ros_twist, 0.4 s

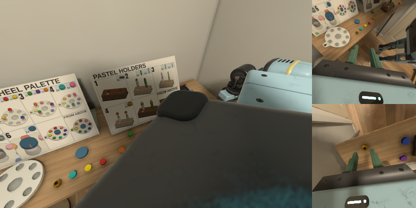R 85 -622 65, 0 1 -100, 56 83 1, 37. L 412 296 249, 7 -77 -63, -99 -10 2, 34. Base. Head -54 46. Camera 121 -65 546, 41 -57 -72, -81 -58 0

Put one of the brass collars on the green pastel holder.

right_twist: {linear: {x: -0.002, y: -0.001, z: -0.027}, angular: {x: -0.04, y: 0.01, z: 0.05}}
right_gripper: {position: 0.037}
left_twist: {linear: {x: 0.000, y: 0.000, z: 0.000}, angular: {x: 0.00, y: 0.00, z: 0.00}}
left_gripper: {position: 0.034}
cmd_vel: {linear: {x: 0.000, y: 0.000}, angular: {z: 0.000}}
head: {pan: 0.00, tilt: 0.00}
